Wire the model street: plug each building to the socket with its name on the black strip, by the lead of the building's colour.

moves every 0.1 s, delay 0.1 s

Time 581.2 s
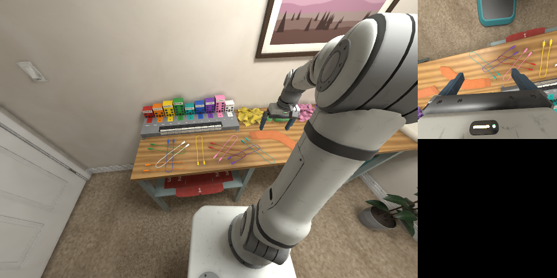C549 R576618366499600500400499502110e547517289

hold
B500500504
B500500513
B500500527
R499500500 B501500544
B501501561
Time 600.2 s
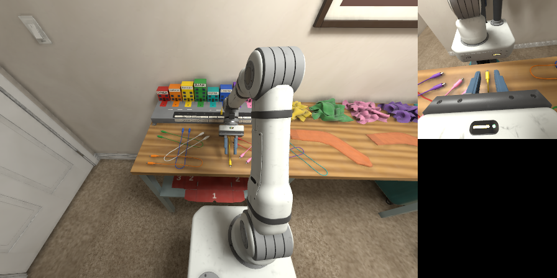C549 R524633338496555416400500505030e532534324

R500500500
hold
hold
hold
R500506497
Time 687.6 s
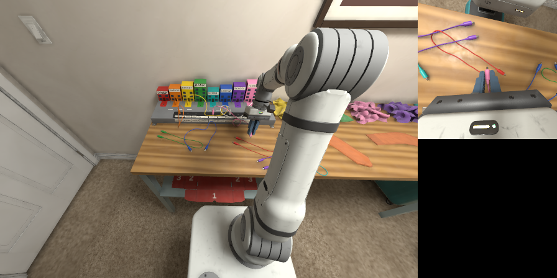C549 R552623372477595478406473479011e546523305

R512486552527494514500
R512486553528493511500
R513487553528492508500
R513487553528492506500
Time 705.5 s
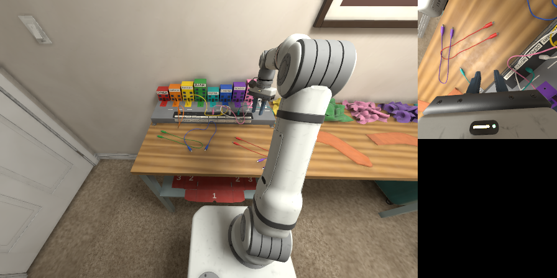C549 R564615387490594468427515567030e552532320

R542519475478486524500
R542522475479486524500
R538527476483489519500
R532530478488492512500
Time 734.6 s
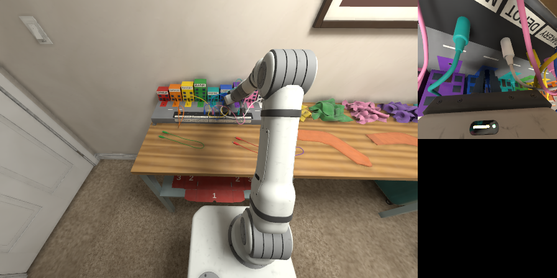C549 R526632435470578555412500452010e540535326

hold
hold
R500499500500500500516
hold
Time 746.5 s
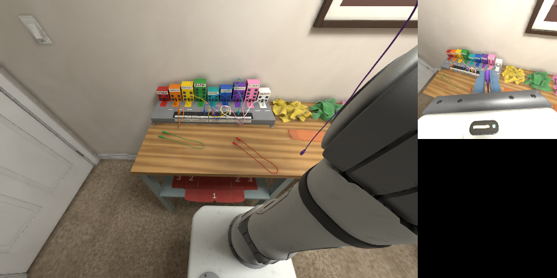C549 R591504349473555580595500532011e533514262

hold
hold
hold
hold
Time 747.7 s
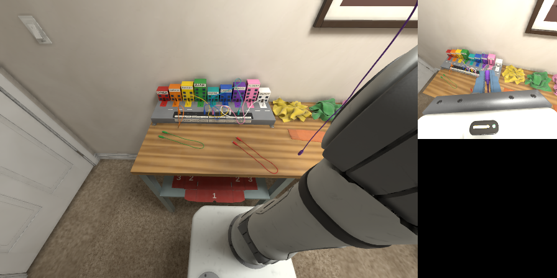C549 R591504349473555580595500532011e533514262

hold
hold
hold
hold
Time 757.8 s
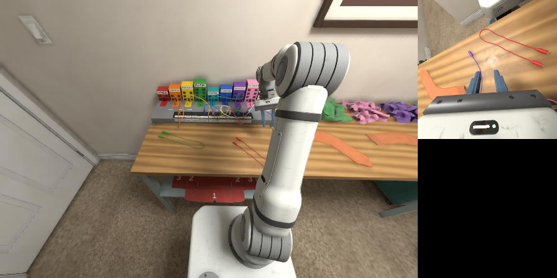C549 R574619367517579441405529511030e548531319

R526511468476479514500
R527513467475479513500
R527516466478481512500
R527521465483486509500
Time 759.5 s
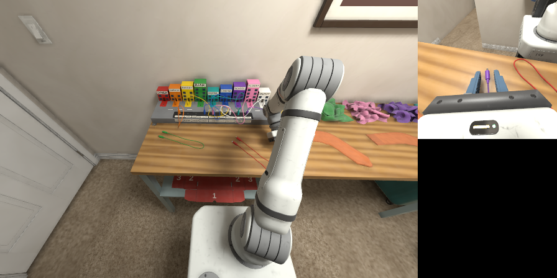C549 R593642341526554420405500468030e558540328

R501505497
hold
R500502499500500500470
hold
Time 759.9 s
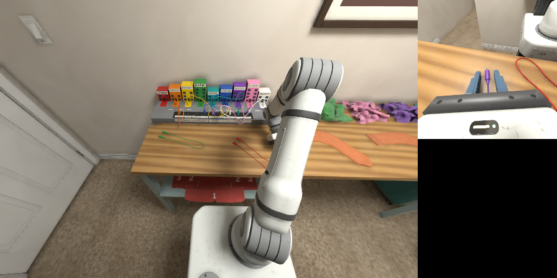C549 R593642340526554420405500469029e559540329

hold
hold
hold
hold
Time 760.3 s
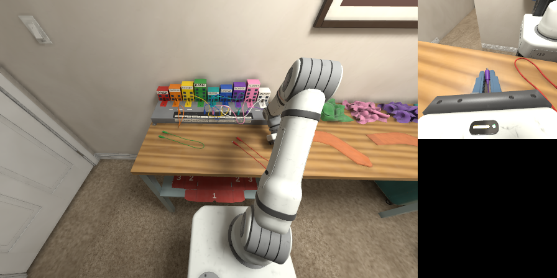C549 R593642340526554420405499469010e559540329

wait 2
R499491504
R495479510
R488468521502501500500
R483466531506503499500
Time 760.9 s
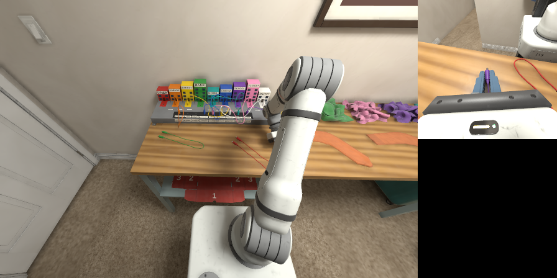C549 R591637343526555420405500469010e556538327

R478469541514506498500
R475473545521509498500
R475477547527511497500
R475480548530513497500
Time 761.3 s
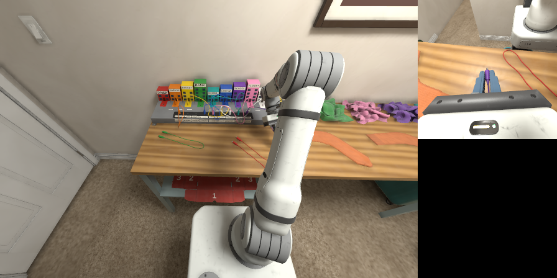C549 R582625360521570432403509479010e551533322

R475481548532513497500
R475482548532513497500
R474483548532513497500
R474483549532513497500
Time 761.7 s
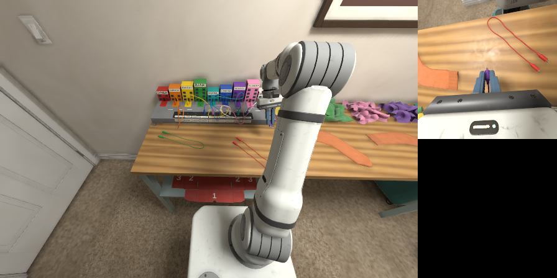C549 R572617380516592465402518503010e546528314

R474484550532513497500
R474485550532513497500
R473486550532512497500
R473487550532512496500
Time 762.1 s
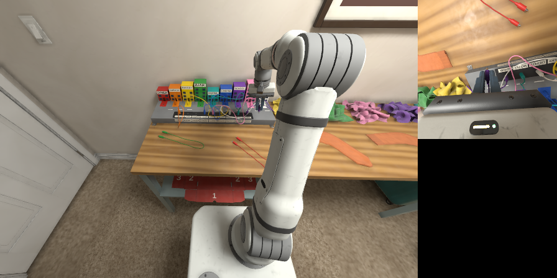C549 R561610400518598505406516529010e541524309

R473491551531512496500
R473496552528511497500
R475503552521508498500
R478509548514505499500
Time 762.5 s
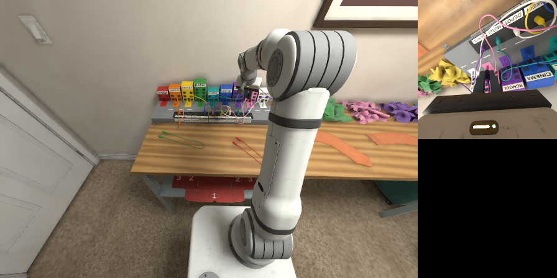C549 R550607421527588540413505549010e536526312

R486515535507503500500
R494517521503501500500
R499512509
hold
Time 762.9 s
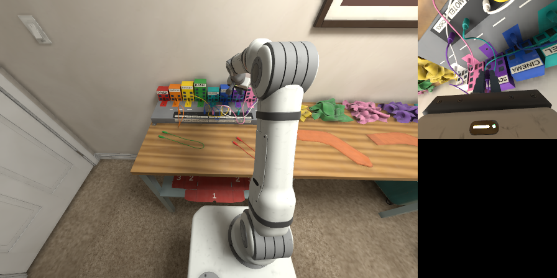C549 R545613434529584546415501552010e534531320

hold
hold
hold
R503504493
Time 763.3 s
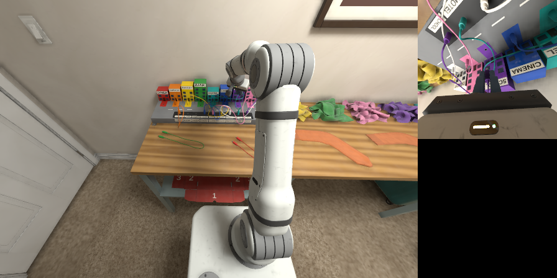C549 R545613434529584546415500552010e534531320

R506510488501500500500
R505518489
R503526494
R500529500500500500500
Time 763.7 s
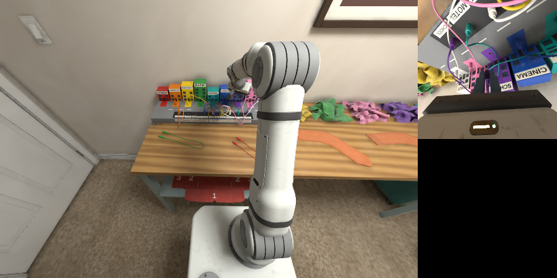C549 R547619431529583547415500552010e534530320

R499526503
R496518508
R496511510
R497506508
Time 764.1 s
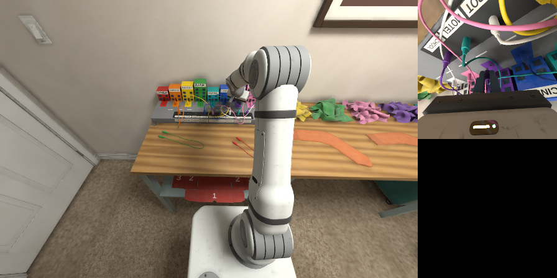C549 R546628433529583547415500552010e534534324

R499505503
R499506500
R500507500
R500507500
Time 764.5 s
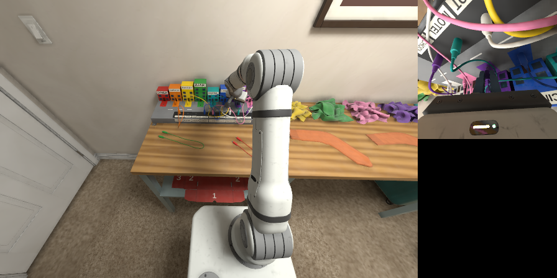C549 R546630434529583548415500552010e533535326

R500508500
hold
hold
R500510500
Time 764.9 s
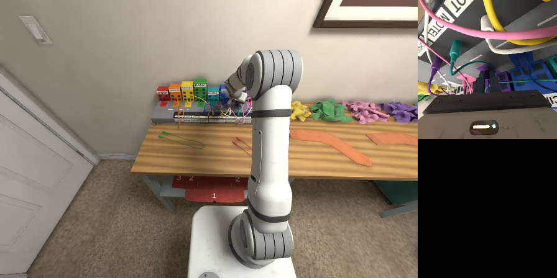C549 R546631435529583548415500552010e533535327

R500513500
R500515500
R500516500
R500515500
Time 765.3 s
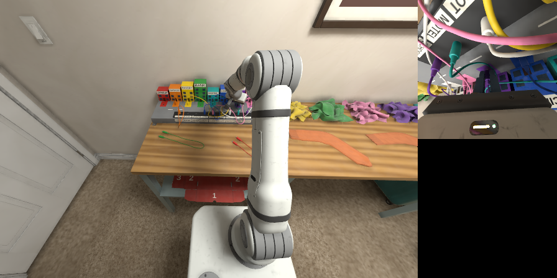C549 R546632435529582549415500552010e533536327

R500511500
R500505500
R500500499
R500499499
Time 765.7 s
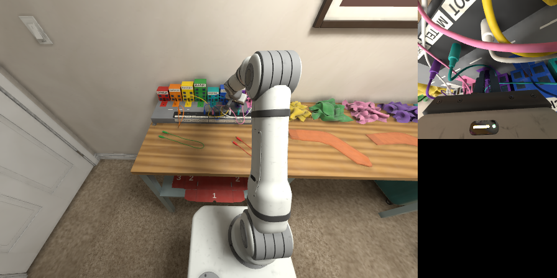C549 R546632434529583548415500552010e533536326

hold
hold
R500499499500500500516
hold
hold
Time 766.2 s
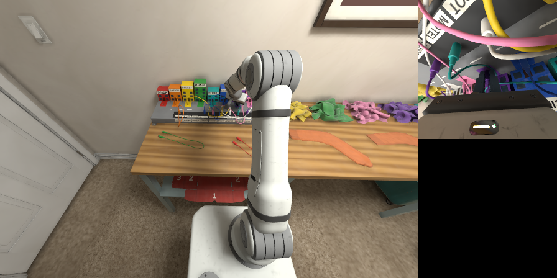C549 R546632434529583548415500552010e534536326

hold
hold
hold
R499495498
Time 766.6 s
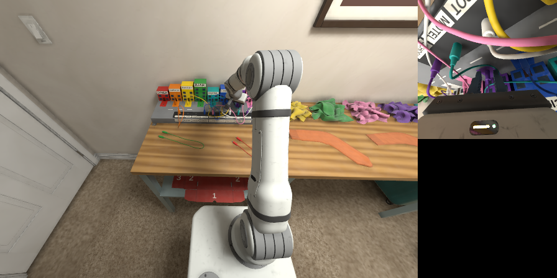C549 R546632434529583548415500552026e533535326

R496487493
R491474485
R487462478500501501500
R486459471499505506500
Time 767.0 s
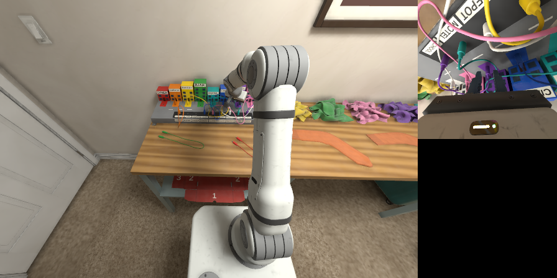C549 R543623429529583548415499552026e533530319

R488464466497511515500
R491475463496516523504
R495486464495519527500
R498495464494521528500
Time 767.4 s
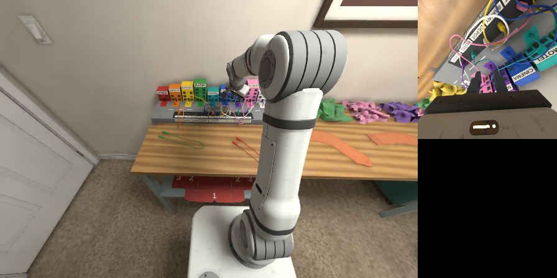C549 R538611414513591539430480569030e535522305

R500500465494521529500
R500502465494521529500
R500504465494521529500
R500506466494521529500
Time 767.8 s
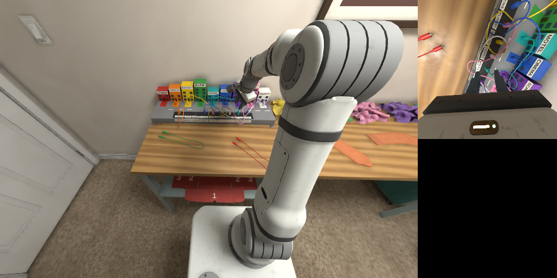C549 R538612398482593532471464589030e540519296

R501507466494521529500
R501508466495521529500
R500510466495521528500
R500511467495521528500
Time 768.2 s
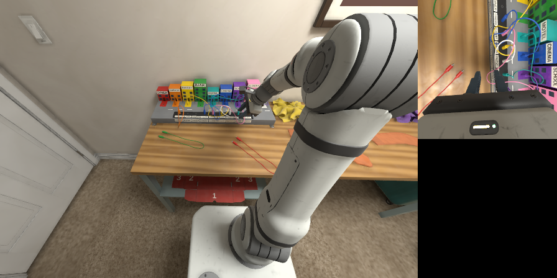C549 R539615385458584534509466594030e543517288

R499512468494521529500
R500514468494521529500
R500516467494520528500
R499521467495518525500
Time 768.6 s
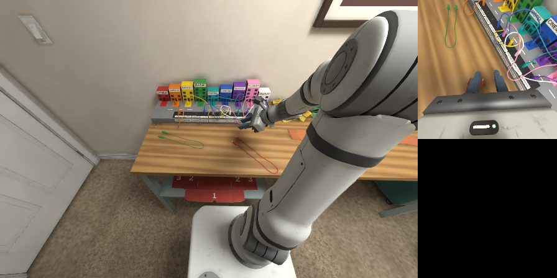C549 R539622370438563546551489585030e547516286

R498527469496515520500
R496529477498510513500
R495526489499504506500
R496519498
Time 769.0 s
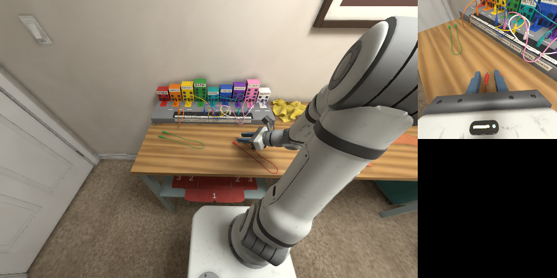C549 R537632362434554552562500578030e553519292

R498509501
hold
hold
hold
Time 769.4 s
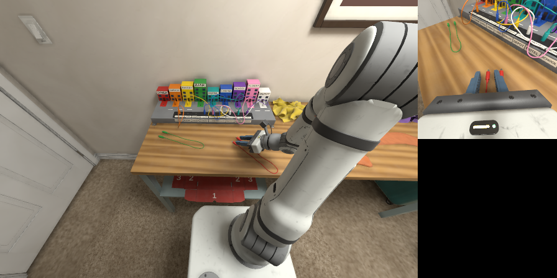C549 R537634362434554552562500579030e554520294

R498506502
R495512503500501500500
R493517505
R493517505500501500500
R494514505
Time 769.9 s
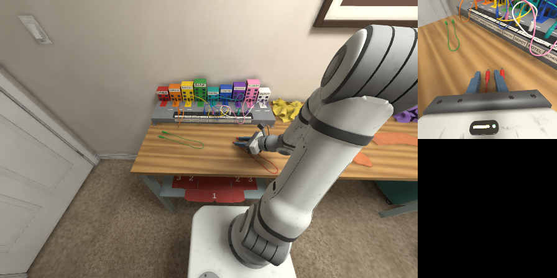C549 R534640364435555552562500578030e556522301

R495510503
hold
hold
hold
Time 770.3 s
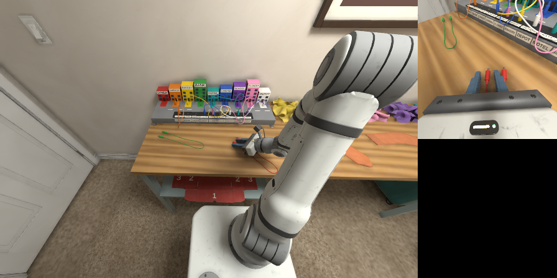C549 R533642365435554553563500578030e557524304

R500502500500500500470
hold
R500502501
hold
hold
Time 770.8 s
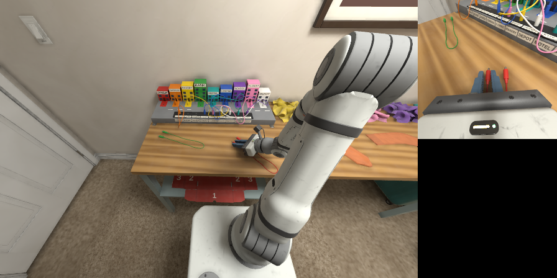C549 R533642365434554552562500578011e557524304

hold
hold
hold
R500491501
R498479502500500499500
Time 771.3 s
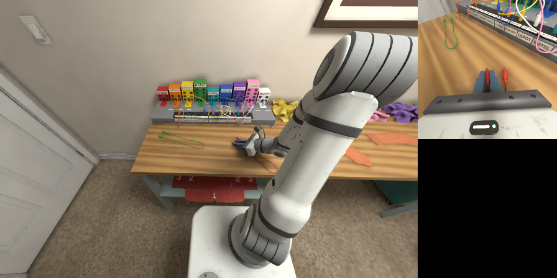C549 R533641365434554552563500578010e556523302

R490469507500497496500
R482467515499494492500
R474471521498490484500
R472477523498487476500
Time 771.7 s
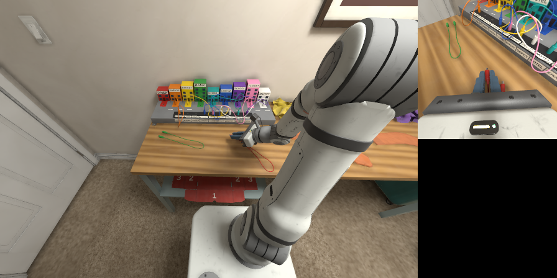C549 R526629370437563546555494583010e546517290

R474483522499486473500
R477486521499487475500
R480488518499488477500
R481489517499489478500
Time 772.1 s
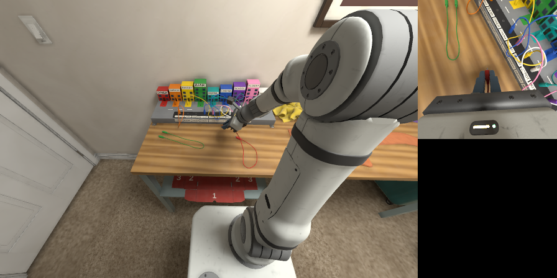C549 R516623379457583534533480592010e538516286

R481490516499489479500
R481491517498489479500
R480491518498488477500
R478490520498487475500
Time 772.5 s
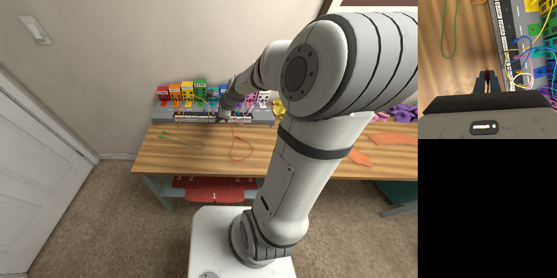C549 R507618387483595526506475597010e533517291

R476489521498486473500
R475489522498485472500
R474489523499485471500
R474489524499485471500
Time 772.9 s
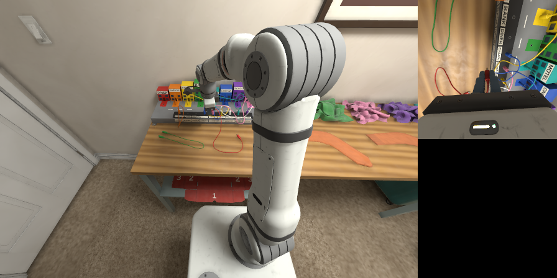C549 R497614395513597523480480596010e522522302

R472489525498484471500
R471489526498485473500
R470492528499488478500
R472496528499492485500
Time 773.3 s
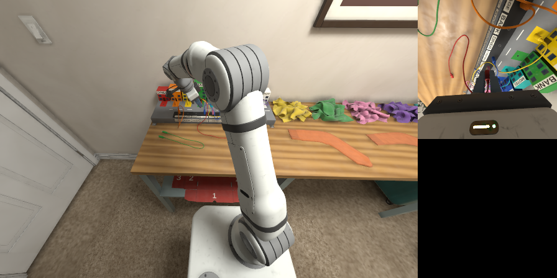C549 R485610406543587526456495589010e507533314

R482504524500496492500
R492510517
R499509508
hold
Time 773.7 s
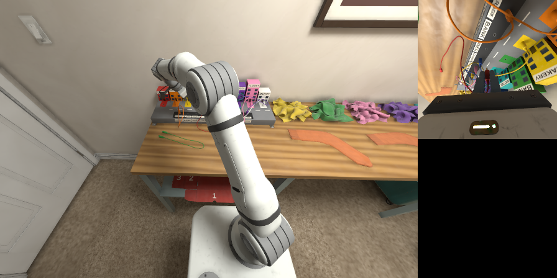C549 R480613414548584527452499588010e500540321

hold
R500499499
hold
hold
R500509500499500499500
